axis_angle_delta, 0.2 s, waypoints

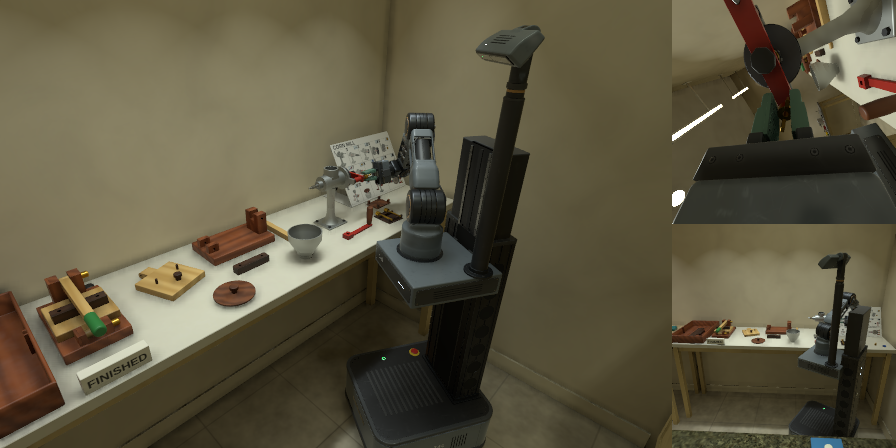R 105 -433 188, 98 17 -9, -13 22 -97, 17. Base. Camera 674 1051 745, -25 -86 -44, -96 28 2

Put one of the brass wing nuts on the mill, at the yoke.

position: 0.4 0.2 0.0; gripper: 0.0
